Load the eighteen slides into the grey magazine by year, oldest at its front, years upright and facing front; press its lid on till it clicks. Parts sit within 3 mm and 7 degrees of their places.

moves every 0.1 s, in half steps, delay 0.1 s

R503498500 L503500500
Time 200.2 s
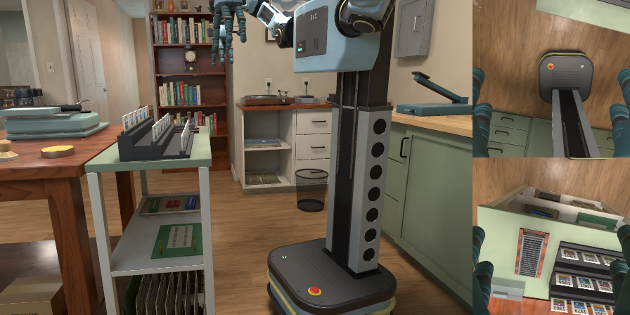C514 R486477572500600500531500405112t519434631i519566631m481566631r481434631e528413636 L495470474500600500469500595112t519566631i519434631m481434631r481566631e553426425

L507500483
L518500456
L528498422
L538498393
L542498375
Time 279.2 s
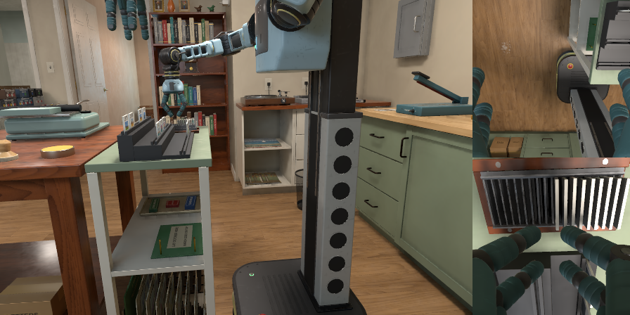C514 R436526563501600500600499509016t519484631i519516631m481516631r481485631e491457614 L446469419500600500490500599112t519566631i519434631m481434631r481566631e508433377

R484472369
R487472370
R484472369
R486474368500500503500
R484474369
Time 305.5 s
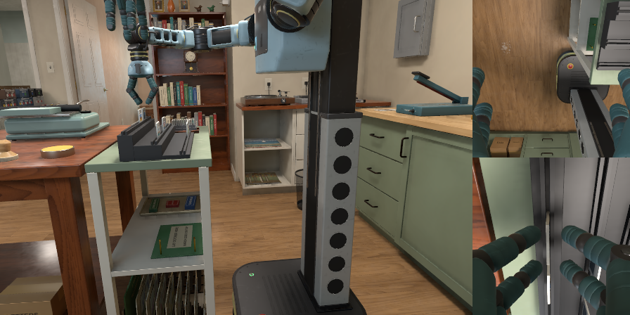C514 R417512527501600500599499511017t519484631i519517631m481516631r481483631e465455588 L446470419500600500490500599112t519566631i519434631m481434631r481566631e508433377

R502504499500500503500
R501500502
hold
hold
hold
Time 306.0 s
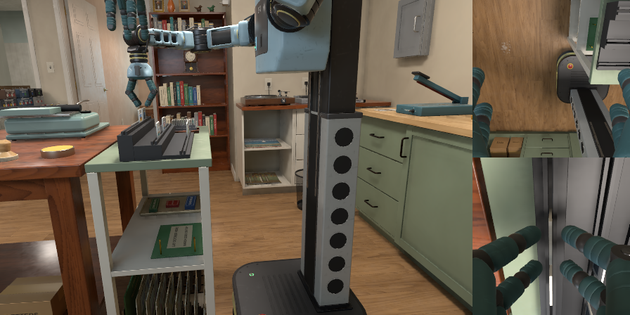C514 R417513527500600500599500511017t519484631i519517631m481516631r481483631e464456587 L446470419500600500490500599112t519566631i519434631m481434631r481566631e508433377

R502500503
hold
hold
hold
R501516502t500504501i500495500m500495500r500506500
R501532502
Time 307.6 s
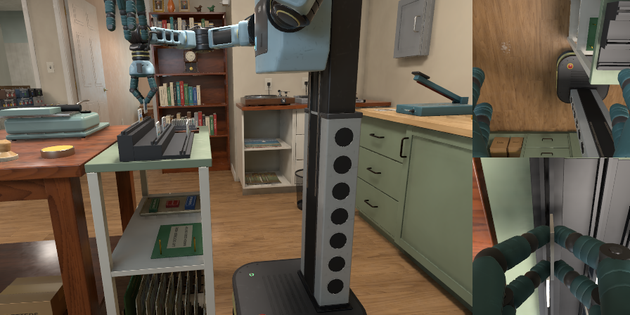C514 R418510532499600500599501511000t519494630i519507631m481507631r481494631e467455592 L446470419500600500490500599112t519566631i519434631m481434631r481566631e508433377

R537532623r500533475
R537536623
R539536622
R538534617
R533528599
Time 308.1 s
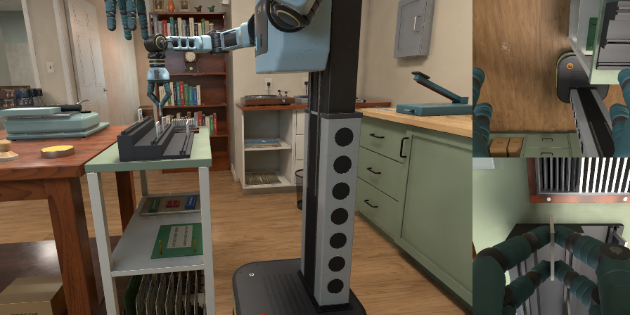C514 R425517559499600500599501511000t519495630i519507631m481507631r481494631e484457609 L446470419500600500490500599112t519566631i519434631m481434631r481566631e508433377

R524522573
R514512541
hold
R502500503
hold
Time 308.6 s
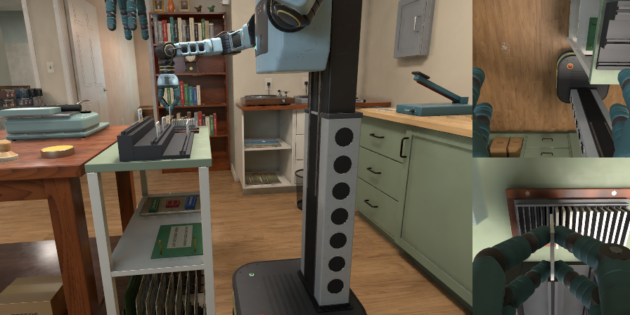C514 R430521574500600500599500511000t519495630i519507631m481507631r481494631e494457616 L446469419500600500490500599112t519566631i519434631m481434631r481566631e508433377

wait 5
R503498498
hold
R502498499
hold
hold
R500520500499500498500
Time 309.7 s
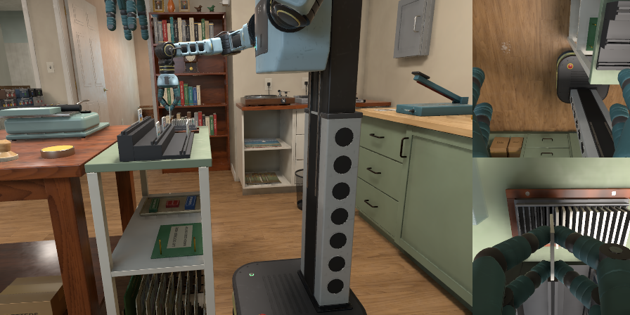C514 R430521574500600500599500511000t519495630i519507631m481507631r481494631e494457616 L446470419500600500490500599112t519566631i519434631m481434631r481566631e508433377

R500538500499500496500e488504494
R500546500e488504494
R500538500
R503528500t500521487i500466475r500533476
R503516500
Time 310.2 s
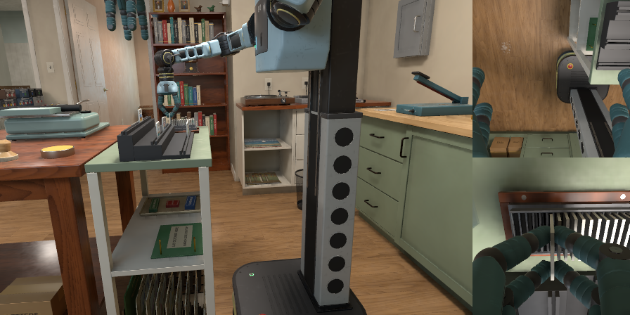C514 R429529574502600500599498511000t519495630i519507631m481507631r481494631e492457614 L446470419500600500490500599112t519566631i519434631m481434631r481566631e508433377

R503508500
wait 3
R502500499t500516491i500473482m500473482r500526483
Rt500506497i500490495m500490495r500510495
Rt500499500i500501500m500501500r500499500
R505498497t500497500i500503500m500503500r500497500
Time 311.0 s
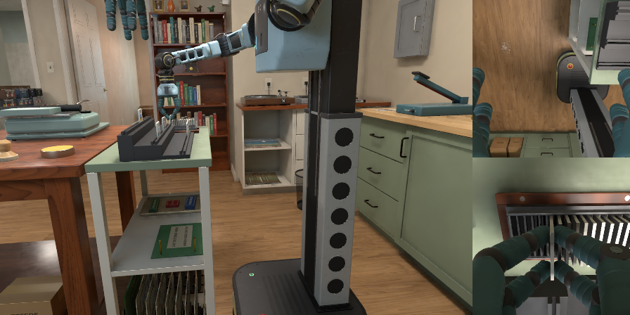C514 R430531574502600500599498511000t519494630i519508631m481508631r481494631e492458614 L446470419500600500490500599112t519566631i519434631m481434631r481566631e508433377

R516488484t500495500i500505500m500505500r500495500
R532478465t500491500i500508500m500508500r500491500
R554472438i500506500m500506500
R574474414500500503500t500496500r500495500
R585480399i500501500m500501500
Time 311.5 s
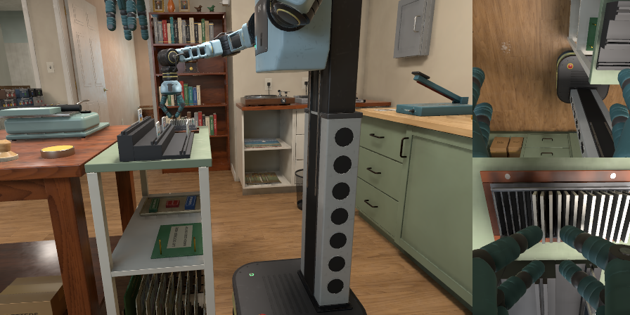C514 R436527567501600500599499511015t519484631i519516631m481516631r481485631e493458615 L446470419500600500490500599112t519566631i519434631m481434631r481566631e508433377

R585488399
R572502415
R553516436
R532518463
hold
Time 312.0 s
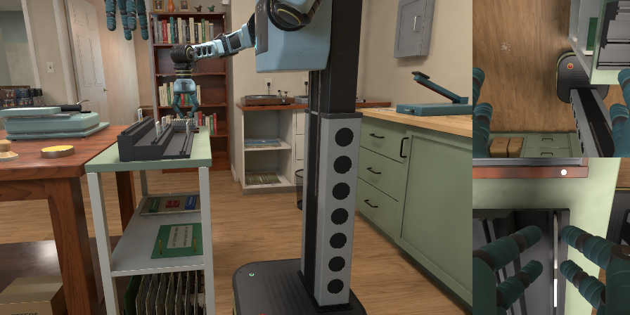C514 R451527548500600500599500511016t519484631i519516631m481516631r481484631e490459613 L446470419500600500490500599112t519566631i519434631m481434631r481566631e508433377

hold
hold
hold
hold
hold
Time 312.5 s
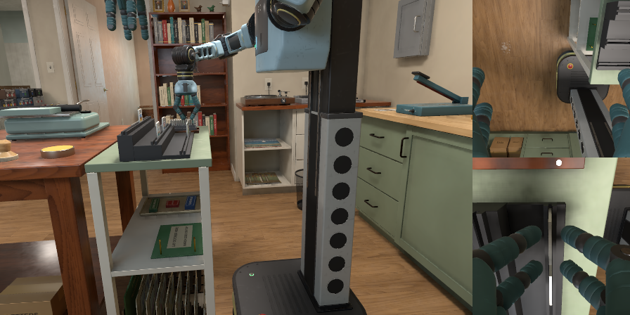C514 R452528547500600500599500511016t519484631i519516631m481516631r481484631e490460613 L446470419500600500490500599112t519566631i519434631m481434631r481566631e508433377

R501500502
hold
hold
hold
R501518502t500504500i500495500m500495500r500505500
R501534502501500502500
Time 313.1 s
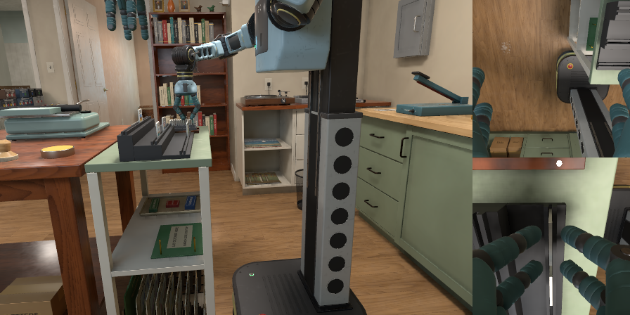C514 R452528547500600500599500511016t519484631i519516631m481516631r481484631e490460613 L446470419500600500490500599112t519566631i519434631m481434631r481566631e508433377

R501534502i500495500m500495500r500505500
R502520499t500504500i500495500m500495500r500505500
Rt500504500i500495500m500495500r500505500
R503496500t500504500i500495500m500495500r500505500
R503470500t500504500i500495500m500495500r500505500
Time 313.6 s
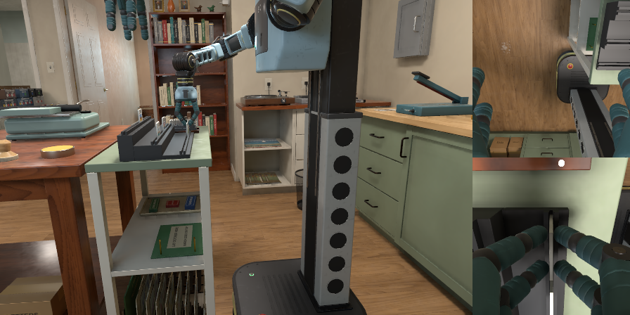C514 R452533547500600500599500511003t519490631i519509631m481509631r481491631e489461612 L446470419500600500490500599112t519566631i519434631m481434631r481566631e508433377

R498442504t500503499i500494497m500493497r500507497
R482428523t500512494i500480489m500480489r500520489
R460430548t500520488i500469478m500468478r500532478
R438448572t500522486i500467476m500466475r500534475
R423466588e514480510
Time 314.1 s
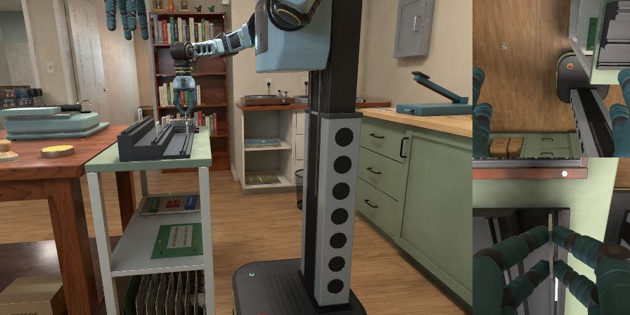C514 R449522551500600500599500511000t519493630i519506631m481507631r481493631e491458614 L446470419500600500490500599112t519566631i519434631m481434631r481566631e508433377

R416484596t500520488
R416496596m500467475
R433510576
R453518555
R476518529
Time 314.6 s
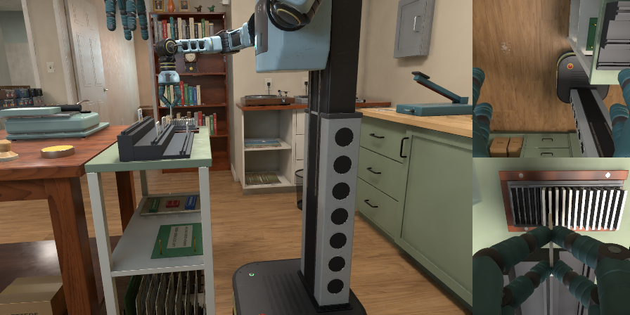C514 R431519570501600499599500511000t519494629i519506631m481506631r481494631e493456615 L446470419500600500490500599112t519566631i519434631m481434631r481566631e508433377

hold
hold
hold
hold
hold
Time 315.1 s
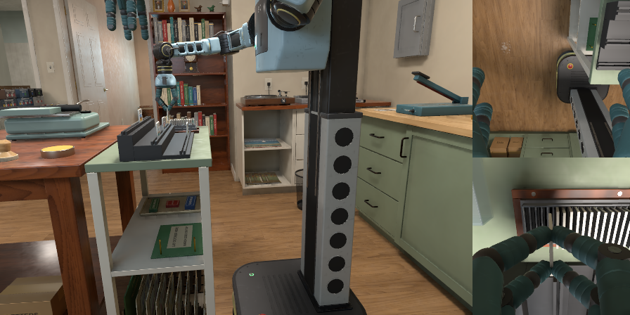C514 R428521574500600500599500511000t519494629i519506631m481506631r481494631e492456615 L446470419500600500490500599112t519566631i519434631m481434631r481566631e508433377

R503512500500500497500
R501526502502502496500
R501534502
R501536502
R503532500
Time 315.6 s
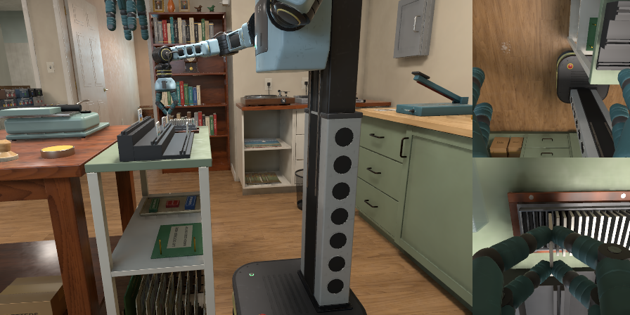C514 R428526574502600501599498510000t519494629i519506631m481506631r481494631e491457614 L446470419500600500490500599112t519566631i519434631m481434631r481566631e508433377

R504528499
R504518499
hold
hold
hold
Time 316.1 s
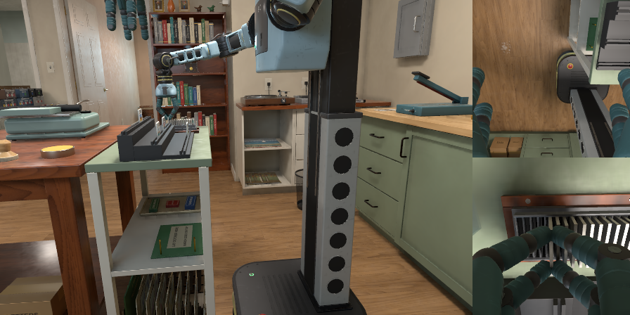C514 R428531574502600501599498510000t519494629i519506631m481506631r481494631e491459613 L446470419500600500490500599112t519566631i519434631m481434631r481566631e508433377

hold
hold
R502498499
R502496499
hold
hold
Rt500519489i500467475r500533475
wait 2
R502500499t500510495i500482490m500481490r500518490
Rt500501500i500501500m500499500r500500501
Rt500498500i500502500m500502500r500498500
R502496499t500496500i500504500m500504500r500496500
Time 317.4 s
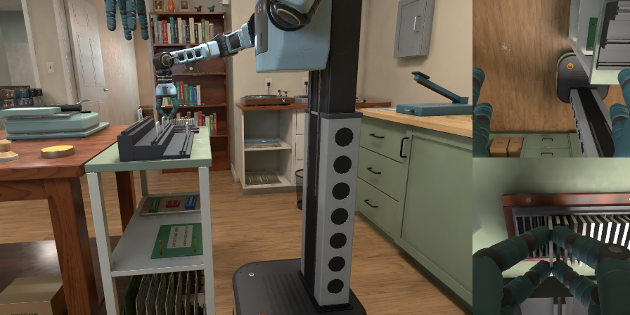C514 R428530574502600501599498510000t519493630i519507631m481507631r481493631e490459613 L446470419500600500490500599112t519566631i519434631m481434631r481566631e508433377

R504478492t500493500i500507499m500508499r500492499
R505460479t500492501i500507500m500508499r500492499
R509450447t500495501m500505500r500495500
R512452416
R514462390i500501500e452494470
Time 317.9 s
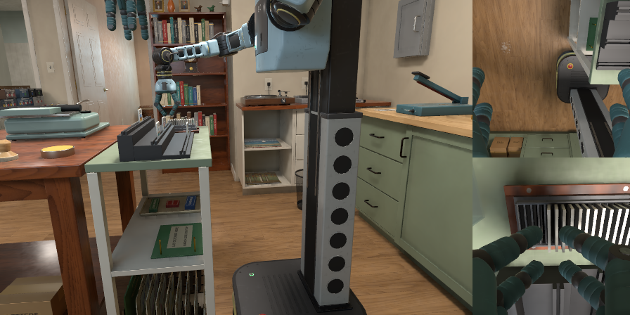C514 R429525570502600501599498510015t519484631i519515631m481516631r481484631e490458613 L446469419500600500490500599112t519566631i519434631m481434631r481566631e508433377

R516478379498500501500e444496461
R518486375
R519490377
R521490376
R519492377
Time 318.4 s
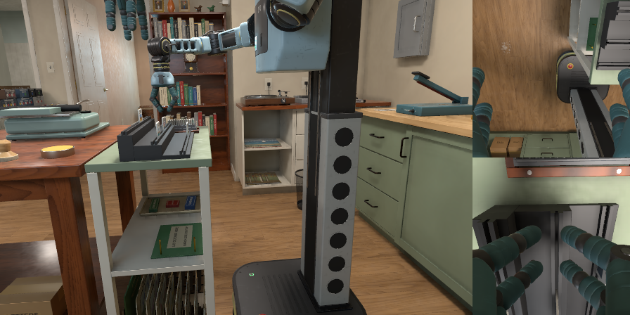C514 R432520544501600501600499510016t519484631i519516631m481516631r481484631e478457604 L446470419500600500490500599112t519566631i519434631m481434631r481566631e508433377

R518492375
R518492375
R518492375498498501500
R519492377
R517492378
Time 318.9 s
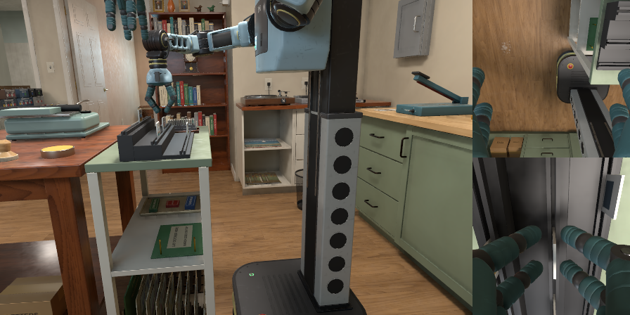C514 R436518516501600501599499510016t519484631i519516631m481516631r481484631e464459587 L446470419500600500490500599112t519566631i519434631m481434631r481566631e508433377

R517492378e464496396
R517496378497500502500
R518500383
R516512404
R511522432
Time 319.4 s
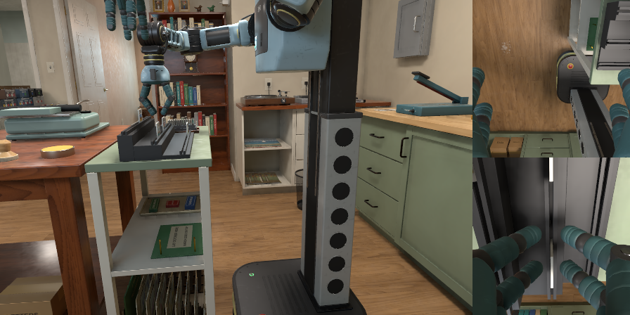C514 R439517489500600501599500511016t519484631i519516631m481516631r481484631e457459563 L446470419500600500490500599112t519566631i519434631m481434631r481566631e508433377

R506520464
hold
hold
hold
hold
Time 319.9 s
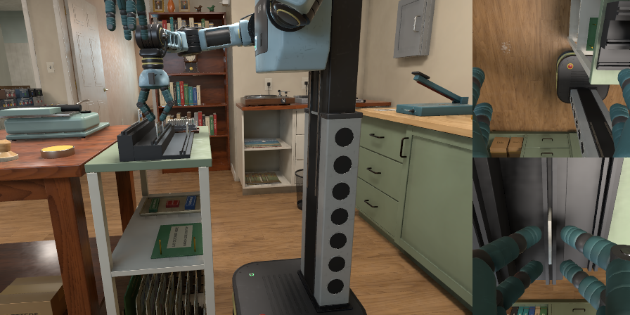C514 R441520479500600500599500511016t519484631i519516631m481516631r481484631e456461554 L446470419500600500490500599112t519566631i519434631m481434631r481566631e508433377

hold
hold
hold
R501500504
hold
hold
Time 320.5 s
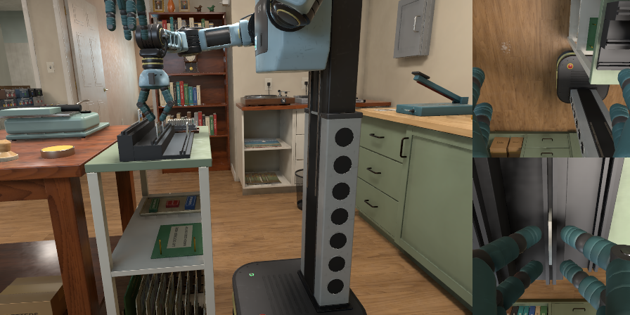C514 R441520480500600500599500511016t519484631i519516631m481516631r481484631e456461555 L446470419500600500490500599112t519566631i519434631m481434631r481566631e508433377

hold
R502516503t500504500i500496500m500495500r500505500
R502532503
R502532503t500504500i500496500m500495500r500505500
R501520502t500504500i500496500m500495500r500505500
Rt500504500i500496500m500495500r500505500
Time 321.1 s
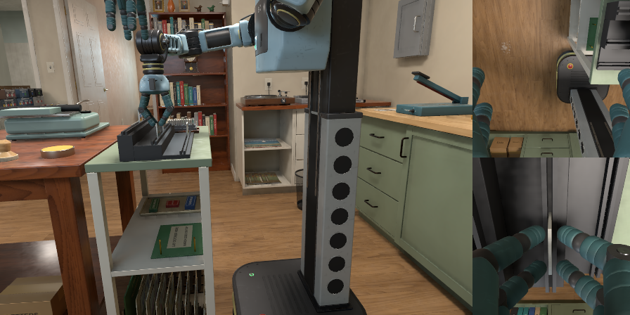C514 R441525480500600500599500511009t519488631i519513631m481512631r481488631e457463555 L446470419500600500490500599112t519566631i519434631m481434631r481566631e508433377

R501498502t500504500i500496500m500495500r500505500
R501470502t500504500i500496500m500495500r500505500
R500442507t500504500i500495500m500500499r500500499
R499422530t500504498i500493497m500491496r500509496
R494418558t500512493i500479488m500477487r500522487
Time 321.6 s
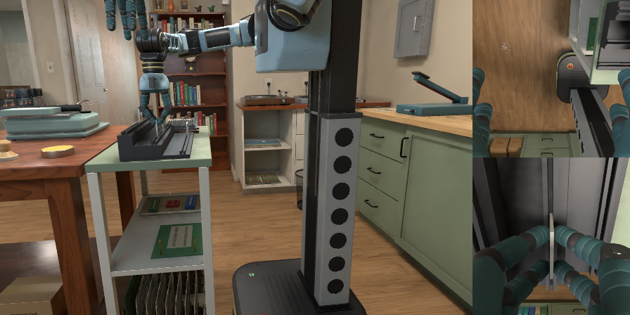C514 R440521480500600500599500511000t519492631i519509632m481508632r481492632e456461555 L446470419500600500490500599112t519566631i519434631m481434631r481566631e508433377

R489440593t500520487i500468478m500467478r500533478
R485468618t500522486i500467476m500465475r500535475
R482490632
R481502637r500534475
R483506639
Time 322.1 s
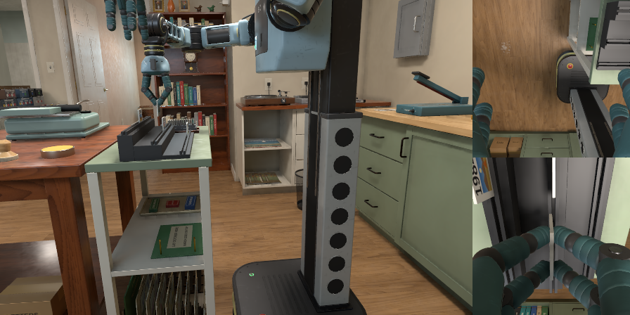C514 R437510499499600499599501511000t519494630i519507630m481506631r481494631e459457574 L446470419500600500490500599112t519566631i519434631m481434631r481566631e508433377

R483508639
R483508639
R483510639
R483510639
R484508638
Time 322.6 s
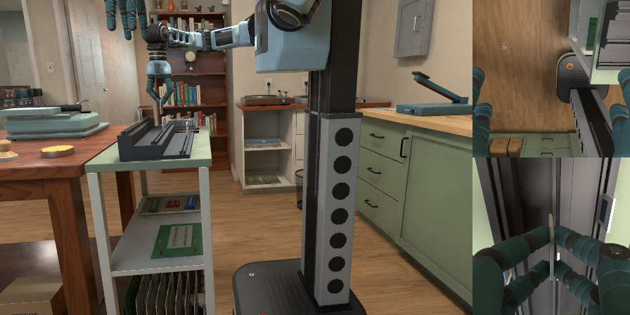C514 R433512530500600499599500511000t519494629i519507630m481506631r481494631e471457597 L446470419500600500490500599112t519566631i519434631m481434631r481566631e508433377

R483506636
R483508636
R482516635t500520488
R485526628
R490536597e535496522
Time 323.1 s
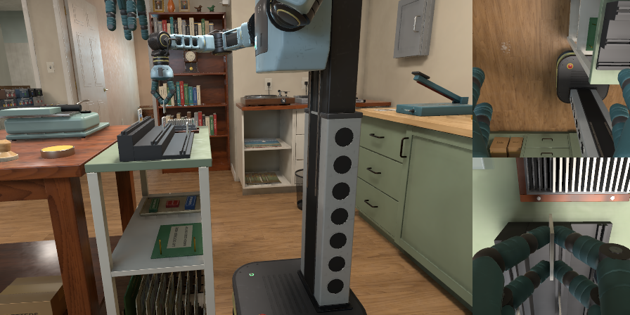C514 R428514560500600499599500511000t519494629i519507630m481506631r481494631e486456611 L446470419500600500490500599112t519566631i519434631m481434631r481566631e508433377

R495540562
R498528528
R500514510
hold
hold
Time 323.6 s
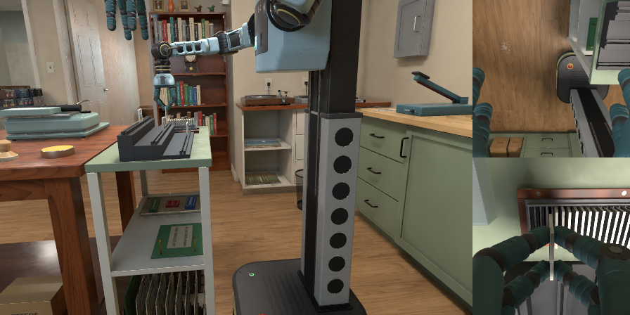C514 R426521574500600499599500511000t519494629i519507630m481506631r481494631e491456614 L446470419500600500490500599112t519566631i519434631m481434631r481566631e508433377

hold
hold
R502498499
R502498496
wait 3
R500520500500500497500
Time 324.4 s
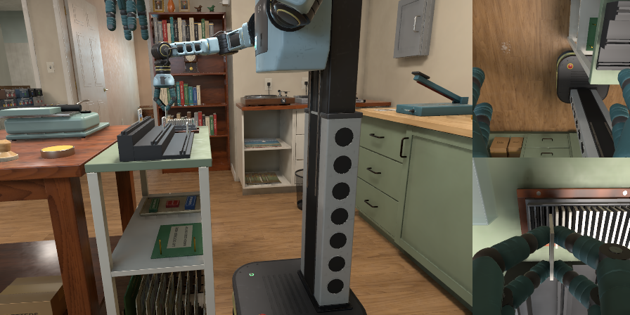C514 R426521574500600500599500511000t519494629i519507630m481506631r481494631e491456614 L446470419500600500490500599112t519566631i519434631m481434631r481566631e508433377

R500538500499500496500
R500544500499498496500
R501536502t499519489i500467475m500466474
R503526500
R503518500500500500500
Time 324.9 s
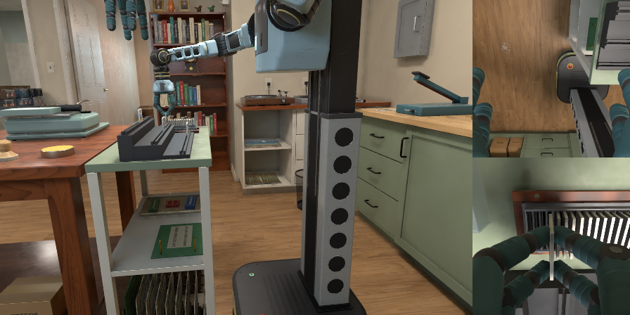C514 R426528574503600499599498511000t519494629i519507630m481506631r481494631e489458613 L446470419500600500490500599112t519566631i519434631m481434631r481566631e508433377

hold
R502504499
hold
hold
hold
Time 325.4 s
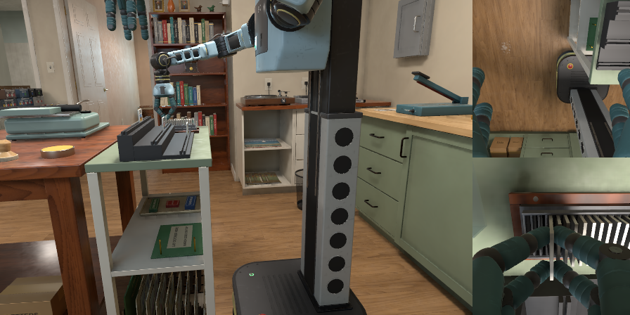C514 R426530574503600499599497511000t519494630i519507630m481507631r481493631e489459612 L446470419500600500490500599112t519566631i519434631m481434631r481566631e508433377

Rt500510495i500482490m500481489r500519490
R503500500t500499500i500499500m500499500r500499500
Rt500498500i500502500m500502500r500498500
R502496496t500496500i500504500m500504500r500496500
R499484481t500493500i500507499m500508499r500493499
R497470461t500492501i500507500m500508500r500492500
R494458429t500495501i500505500m500506500r500495500
R490454402m500502500
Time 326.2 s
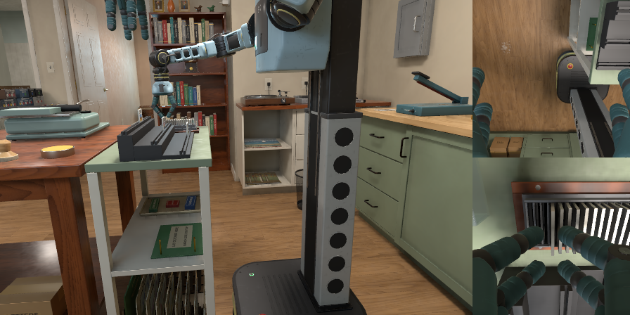C514 R425527570503600499599497511013t519485630i519515631m481515631r481485631e488459612 L446469419500600500490500599112t519566631i519434631m481434631r481566631e508433377

R487452384501500502500
R486454378
R487454377500502503500
R487454377e434486429
R488456379
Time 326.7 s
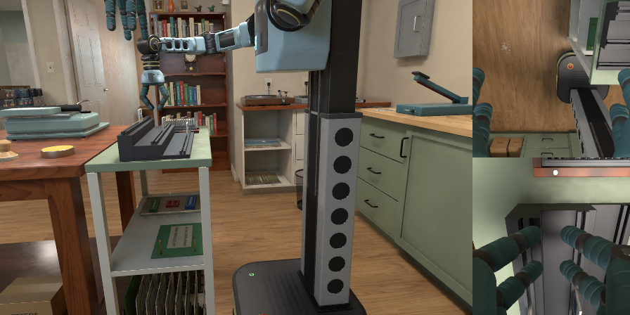C514 R422517544502600500599498511016t519484631i519516631m481516631r481484631e475458601 L446470419500600500490500599112t519566631i519434631m481434631r481566631e508433377

R487456380500500503500
R487462377
R487474380
R491498404
R496520435
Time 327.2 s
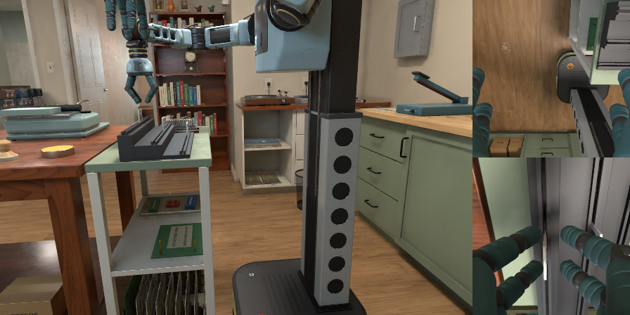C514 R419509516501600500599499511016t519484631i519516631m481516631r481484631e462455582 L446470419500600500490500599112t519566631i519434631m481434631r481566631e508433377

R500524468
R500514490
hold
hold
hold
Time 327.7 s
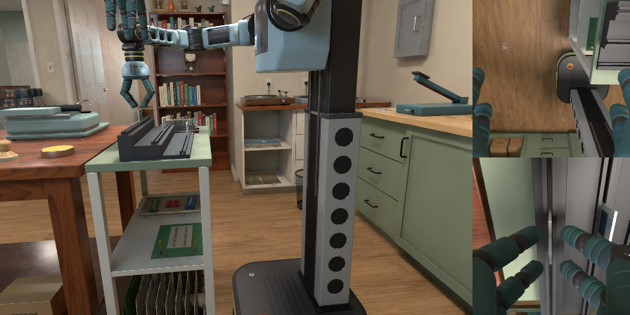C514 R418513510501600500599500511016t519484631i519516631m481516631r481484631e459457575 L446470419500600500490500599112t519566631i519434631m481434631r481566631e508433377

hold
hold
hold
R502498503
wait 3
R501518502t500504500i500496500m500495500r500505500
R502534503
R502534503t500504500m500495500
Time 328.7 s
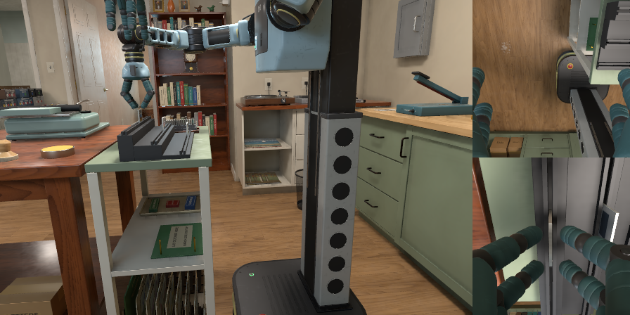C514 R418514510500600500599500511012t519486631i519515631m481514631r481486631e459457575 L446470419500600500490500599112t519566631i519434631m481434631r481566631e508433377

R501522502t500504500i500496500m500495500r500505500
R501508502t500504500i500496500m500495500r500505500
R503498500t500504500i500496500m500495500r500505500
R504470502t500504500i500496500m500495500r500505500
R503446508t500504501i500496501m500500499r500499500
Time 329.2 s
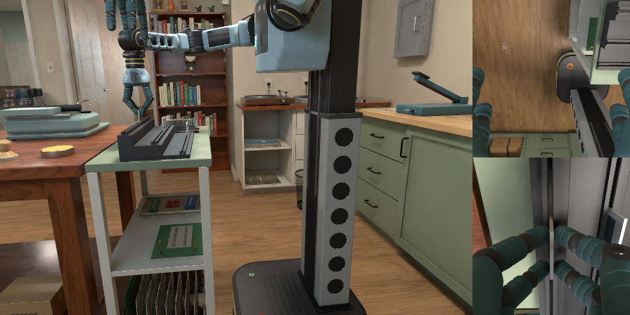C514 R418518511500600500599500511002t519492631i519509631m481509632r481492632e459459575 L446470419500600500490500599112t519566631i519434631m481434631r481566631e508433377

R506444540t500504498i500493497m500491496r500508496
R509462576t500513492i500479488m500478487r500522487
R511490610t500520486i500468477m500467477r500533477
R513512627500500500500t500522486i500467476m500466475r500535475
R515526633i500468477
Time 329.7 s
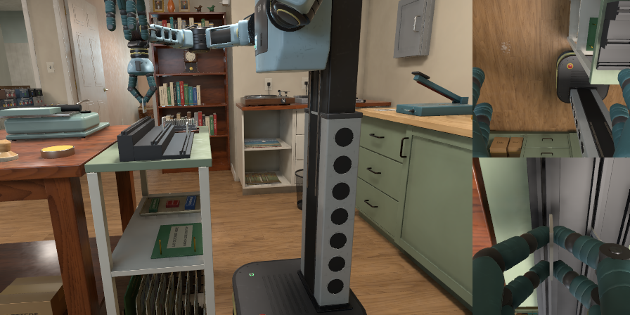C514 R419510524500600500599500511000t519494630i519507630m481506630r481493630e463456585 L446470419500600500490500599112t519566631i519434631m481434631r481566631e508433377

R516530635t500521487
R515530633
R515528633r500533476
R515528633
R515528629
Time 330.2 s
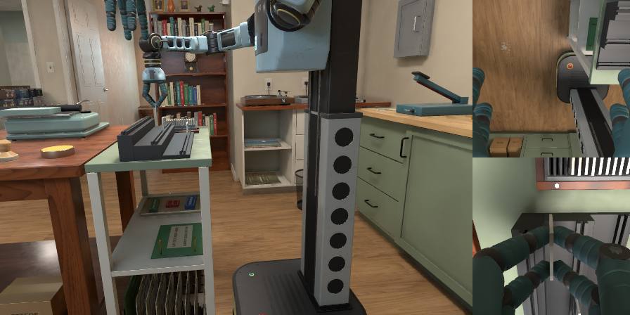C514 R422517554500600499599500511000t519494630i519507630m481506630r481494630e478457604 L446470419500600500490500599112t519566631i519434631m481434631r481566631e508433377

R514524607
R512518580
R507508544
R504502519
hold
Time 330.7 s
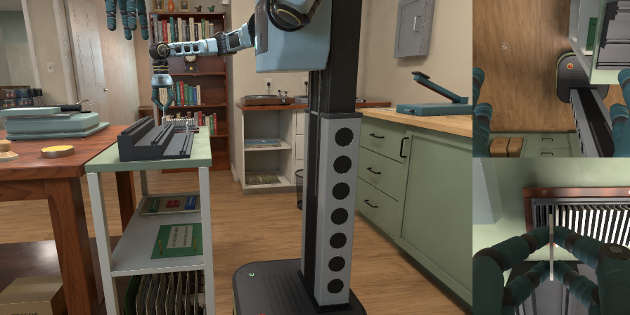C514 R424521573500600499599500511000t519494630i519507630m481506630r481494630e489457613 L446469419500600500490500599112t519566631i519434631m481434631r481566631e508433377

hold
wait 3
R500498497
hold
hold
hold
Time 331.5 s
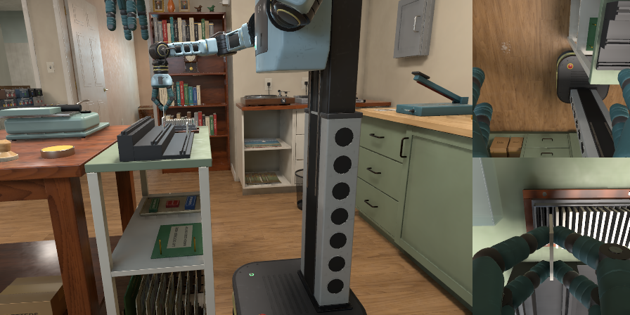C514 R424521574500600500599500511000t519494630i519507630m481506630r481494630e489457613 L446470419500600500490500599112t519566631i519434631m481434631r481566631e508433377

R502520499
R502538499e491506494
R503546500499500498500e491506494
R503538500
R503526500
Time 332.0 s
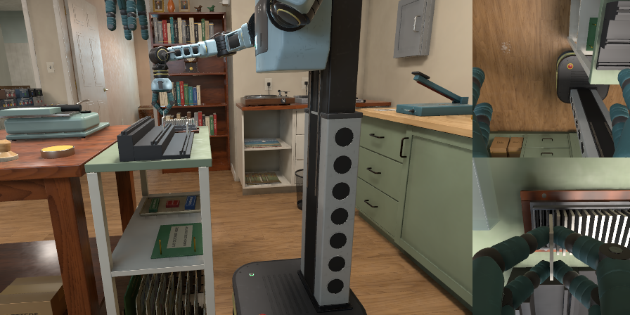C514 R424526573501600500599499511000t519494630i519507630m481506630r481494630e489458612 L446470419500600500490500599112t519566631i519434631m481434631r481566631e508433377

R502518499
hold
hold
R503500500
hold
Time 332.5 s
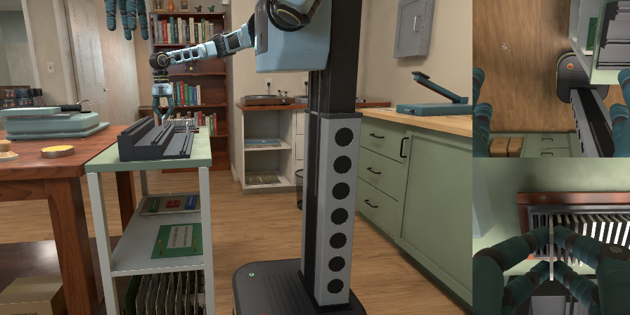C514 R424530573501600499599499511000t519494630i519507630m481506630r481494630e488459612 L446470419500600500490500599112t519566631i519434631m481434631r481566631e508433377

hold
Rt500511495i500482490m500482490r500519490
R502500499t500499500i500499500m500499500r500500499
Rt500498500i500502500m500502500r500498500
R502498496t500496500i500504500m500504500r500496500
R507488483t500494500i500507500m500508500r500493500
R510476461t500492501i500508500m500508500r500492500
R517470430t500495501i500505500m500505500r500495500
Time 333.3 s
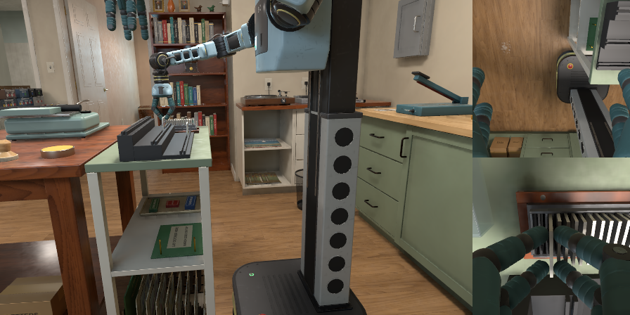C514 R424530573501600499599499510005t519489630i519511631m481511631r481489631e488459612 L446470419500600500490500599112t519566631i519434631m481434631r481566631e508433377

R521468405
R525470390501500502500
R525474385
R526476384
R526476384e446500450
